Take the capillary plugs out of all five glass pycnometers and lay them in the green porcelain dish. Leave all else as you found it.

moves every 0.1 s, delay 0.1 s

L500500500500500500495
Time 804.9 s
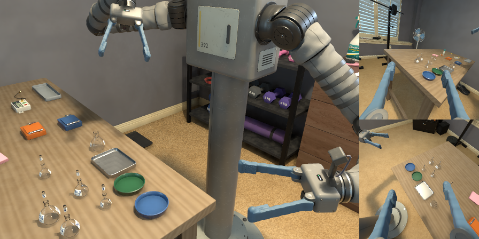C527 R459556465503573432404482477124e413546570 L534599366400507505505495600124e642597434

R498502497 L495500501
R496506492500500500491 L487501502500500498485
R491513483500501499500 L473502504500499496500
R486519474500501499493 L458503506500499494473
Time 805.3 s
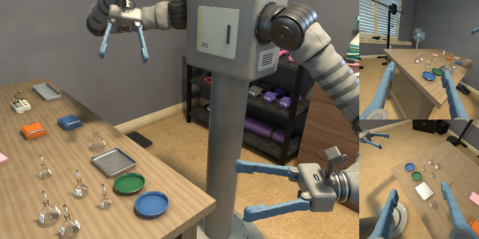C527 R458558463503573432404483477115e413548568 L530599367401509505505495600110e641597433

R482525467500502498500 L447503507500498492500
R479529462500502498493 L440503508500498490487
R478531459500503498500 L437504509500497488500
R477532458500503498493 L436504509500496487488e477485459
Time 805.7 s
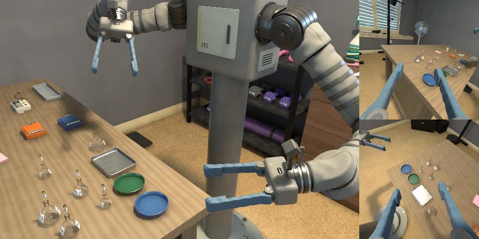C527 R452566452504573432404485478101e413552564 L513600369402518504503494600084e637596426

R476532457500504498500 L436504509500496485500e470483455
R476532457500504497492 L437504509500496484488
R477532457500504497500 L437504509500496483500
R477532457500504497493 L437505508499496483487
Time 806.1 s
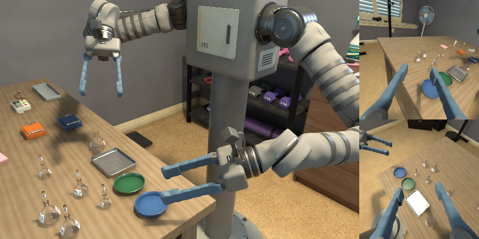C527 R443578435504574433402489483086e415560552 L487602373407537500497494600061e623590407

R477532458500504497500 L437504508499495482500
R476532457499505497493 L437504508499495482488
R476532457499505497500 L437503508500495482500
R476533457500504497495 L436503508500495482490
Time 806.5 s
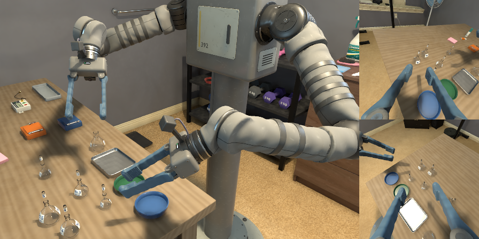C527 R435590420504574433401493487072e419566542 L465604376417556495491495600036e598589397

R476532457500504497500 L436503508500496483500
R477532458500504497500 L436503509499496483500e413482494
R478531459499504497500 L438503510499496485500e416477499
R479529461499504498500 L439503511500497486500e422466500
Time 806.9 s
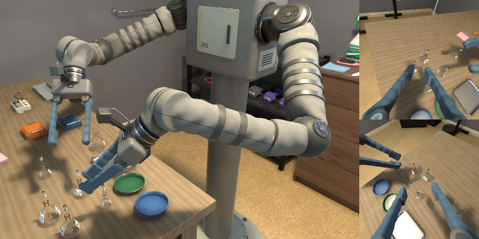C527 R428600407504575434400497491067e422569533 L446605378428569492487497599026e576584394

R480526465499503498500 L445503509500497488500e432459500
R484522470500503499500 L453502507499497490500e442460503
R487516477 L464502505499498493500e455468506
R491511483499502500500 L474501504500499495500e468477506
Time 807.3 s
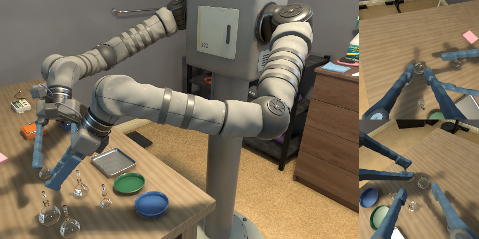C527 R421609394504575434400500494067e429571520 L425606381440579490483500599026e547569395

R493507489 L484501502500499497500e480485504
hold
hold
R500500499500500500500
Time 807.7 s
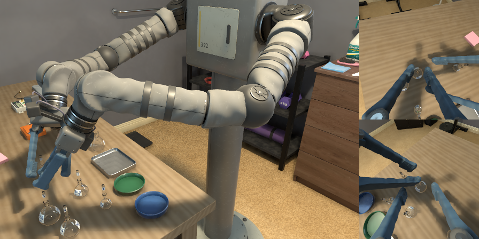C527 R420611391503574433400500495067e430571517 L421606382442581489482500598026e541565396

hold
hold
R501508496 L499505500
R500518491 L498510500
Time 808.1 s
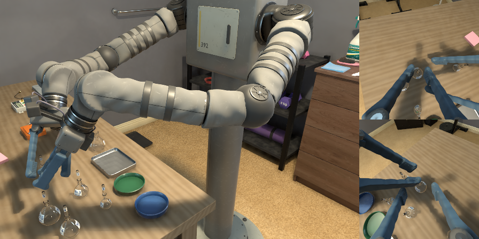C527 R420611391503574433400500495067e430571517 L421607382442581489482500598026e541566396

R501533484 L496517500
R500543480 L494521500
R501545479 L494522500
R500541481 L495519500
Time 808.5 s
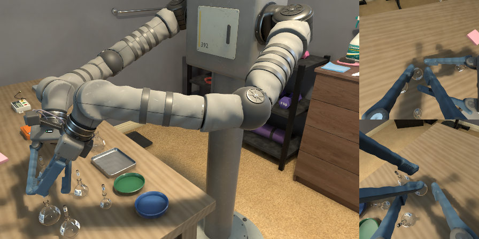C527 R420625385504574433400500495067e437575509 L419613382442581489482500598026e540568398

R500531486 L497515501
R500522490 L498510501
R500512495 L499506500
hold
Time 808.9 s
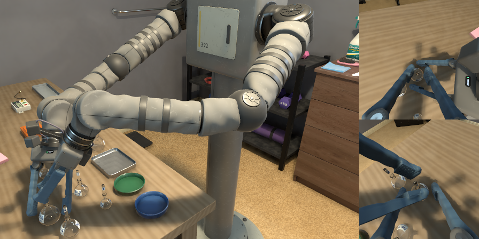C527 R420633381504574433400500495067e443576503 L419618382442581489482500598026e539570399

hold
R500500500500501500475 L500500500500500500474
hold
R500500500500500500500
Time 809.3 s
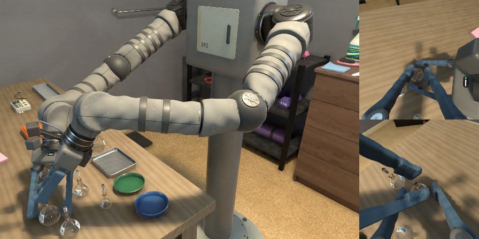C527 R420634381503574433400500495067e443576503 L419618382442581489482500598026e539570399

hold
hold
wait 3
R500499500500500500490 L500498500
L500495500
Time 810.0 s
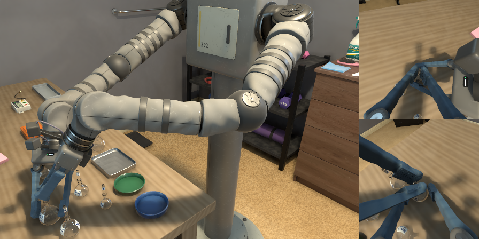C527 R420634381503574433400500495048e443576503 L419618382442581489482500598006e539570399

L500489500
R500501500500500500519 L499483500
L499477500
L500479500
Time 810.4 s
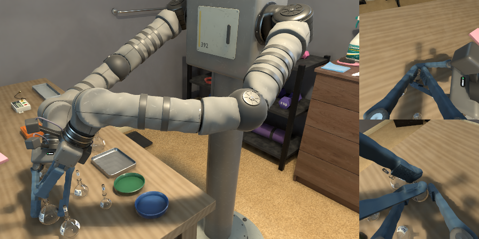C527 R420634381503574433400500495048e443576503 L418614382442581489482500598007e539568398

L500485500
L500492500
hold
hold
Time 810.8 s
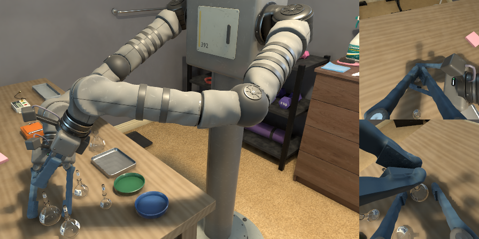C527 R420634380503574433400500495067e443576503 L418609382442581489482500598000e539566397

hold
hold
L500500500500500500522
hold
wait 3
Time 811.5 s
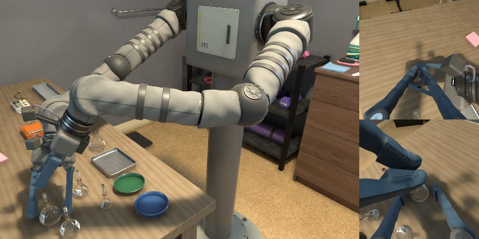C527 R420634380503574433400500495067e443576503 L418609382442581489482500598016e539566397

hold
hold
L500505500
L500511500
L500519500
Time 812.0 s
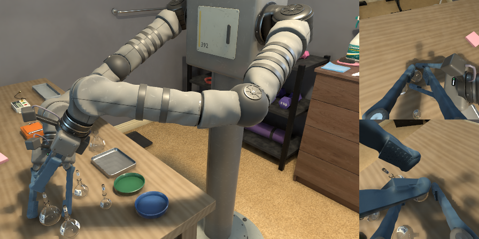C527 R420634380503574433400500495067e443576503 L418610382442581489482500598022e539566398

L500522500
L500521500
L500516500
L501510500
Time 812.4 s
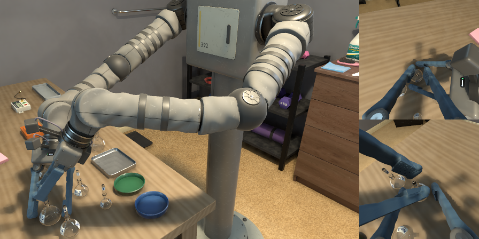C527 R420634380503574433400500495067e443576503 L418617382442581489482500598022e539570399

hold
L500501500
R500500500500500500475 L500500500500500500478
hold
L500500500
hold
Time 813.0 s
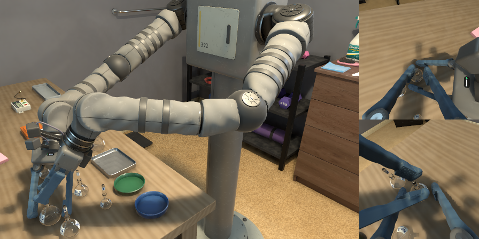C527 R420634380503574433400500495067e443576503 L419618382442581489482500598022e539570399

hold
hold
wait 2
L500498500
R500500500500500500490 L500494500
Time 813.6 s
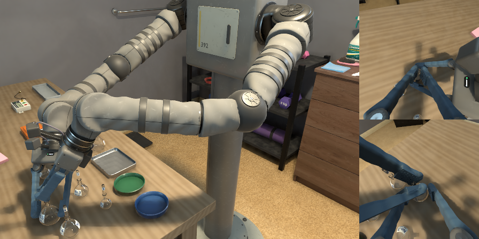C527 R420634380503574433400500495048e443576503 L419618382442581489482500598005e539570399

L500488500
R500501500500500500519 L500482500
L500477500
L500478500
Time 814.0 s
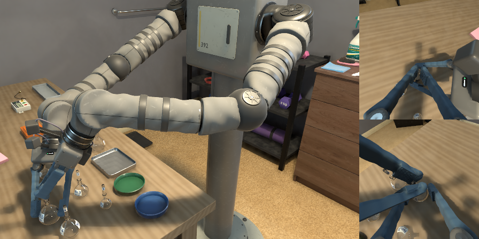C527 R420634380503574433400500495047e443576503 L418614382442581489482500598005e539568398

R500500500 L500486500
hold
hold
hold
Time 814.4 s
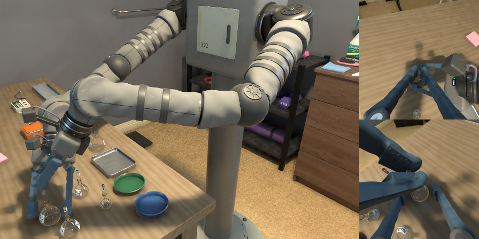C527 R420634380503574433400500495067e443576503 L418609382442581489482500598005e539566397

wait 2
R499495504 L508499503501501496500
R499488509 L518498507502501491500
R498479515 L533498514502501486500
R498471519 L544499520503501483500
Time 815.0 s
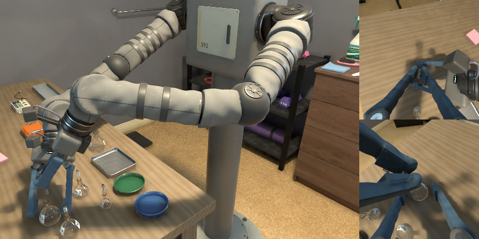C527 R420631382503574433400500495067e440576507 L422609383447584491483500599005e540563395

R496462524 L554500527503501480500
R495457530 L558500531504501478500
R493459536 L560502534504501476500e508481490
R491465539 L560505534504501475500
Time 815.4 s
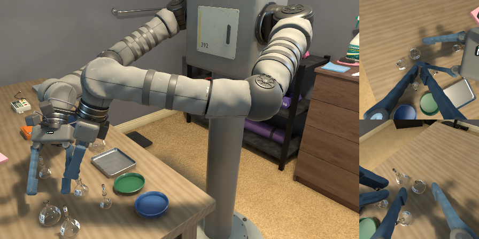C527 R418618391503574433400499496067e430573519 L440609393466594494484501599005e545557391

R490474537 L557514533504502475500
R490482533 L552525530504502475500
R492490525 L540536523504501476500
R494494517 L527542517504501478500
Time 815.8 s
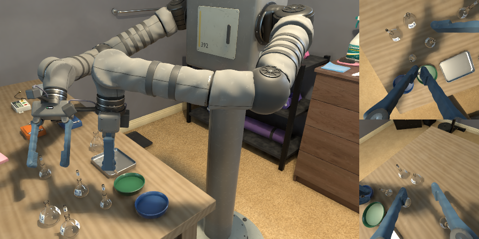C527 R415609404503574433400500495067e424571530 L459615404494600498486501599005e544554390

L515541510504501480500
R499499502 L508536506503501482500
L503527503502501486500
L502519502501500491510
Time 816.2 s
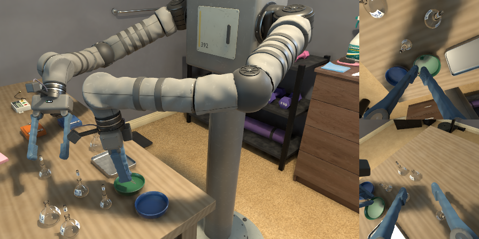C527 R414608407503574433400500495067e423571532 L464627407516599503487499599005e537555395

L501510501500500496500
hold
hold
hold
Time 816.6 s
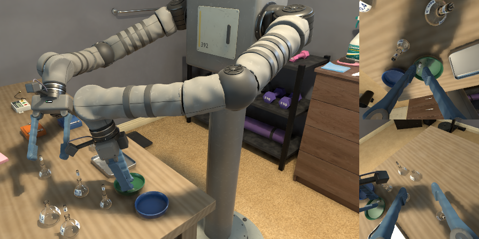C527 R414608406503574433400500495067e424571532 L465632407524597503487500599016e532556399

hold
hold
R503501502 L498492499499501507500
R508502505501500500496 L496482498499501514500
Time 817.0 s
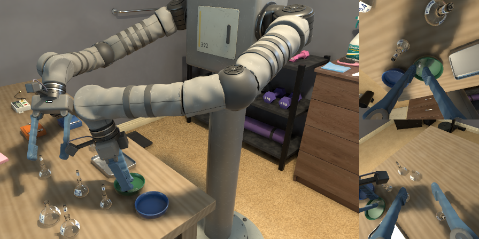C527 R414608406503574433400500495067e424571532 L465632407523597503487500599016e532556399

R514504509 L493467496498501520500e538500476
R519505511502500500493 L487455495498501522505e536498478
R524507514 L474450495498501523500
R527507516502499500497 L461452494498501524508
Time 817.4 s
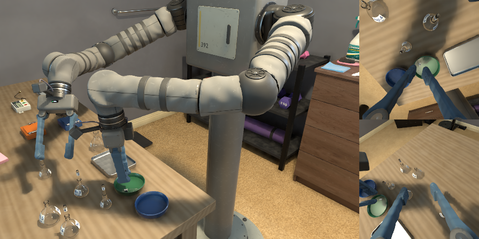C527 R419610409503575434400500495060e423573536 L461620406500600500489500599016e544555391

R527507516502499500500 L451464494498501524500
R525507514502499500500 L446475494498501524506
R521506511502500500500e502507506 L449487495498501523500
R517504507502500500500 L455494498498500523500
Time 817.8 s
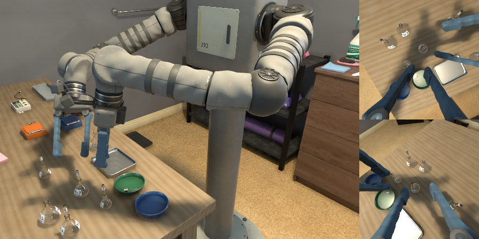C527 R427612414503576435400500495057e423574539 L447609404475597498490499600026e545556391

R511503501 L467501502497500523500
R506502496 L479506507497501522500
R502502495 L489507506498501516500
hold
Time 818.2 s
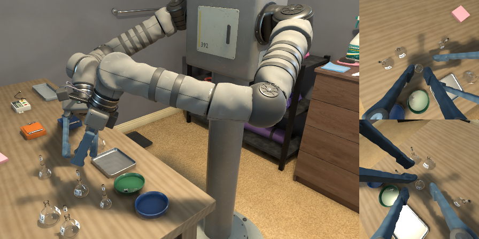C527 R432613415503577437400500495057e424576539 L434608405451587496491500600026e547565392

hold
L500501501
hold
hold
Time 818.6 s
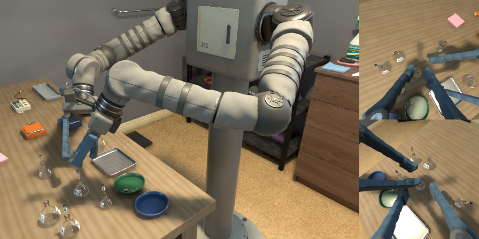C527 R432614415503577437400500495057e424576538 L433609405445583495491500600026e550569393

R500507496 L499504500
R501517491 L498510500
R502530484 L497517500
R502539479 L496522500
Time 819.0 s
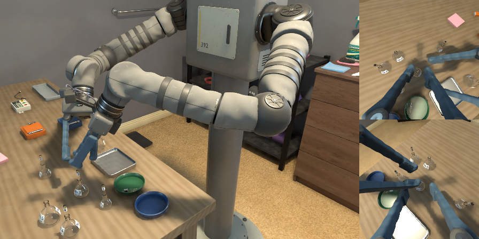C527 R432617413504577437400500495057e426578536 L433611405444583495491500600026e550570393

R501541478 L495523500
R501537480 L495520500
R501528485 L497516500
R501519490 L498511500
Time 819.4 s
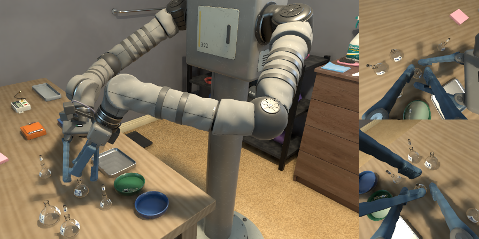C527 R432629406504578437400500494057e430582531 L431617405445583495491500600026e549573395

R500511495 L499506500
hold
R500501499 L500501500
R500500500500500500475 L500500500500500500474
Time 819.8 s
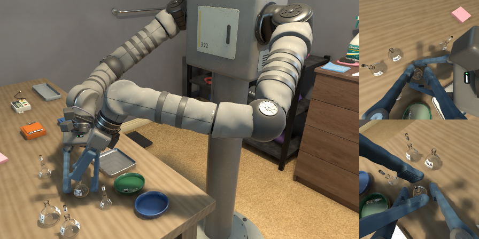C527 R432634403504577437400500495057e432584528 L431620405445583495491500600026e549574396

hold
R500500500 L500500500
hold
hold
hold
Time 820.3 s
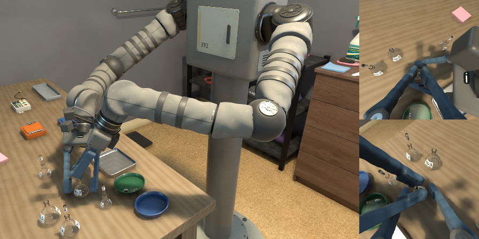C527 R432634403504577437400500494038e432584528 L431620405445583495491500600005e549574396

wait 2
L500498500
R500500500500500500490 L500495500
L500489500
R500501500501500500519 L500482500
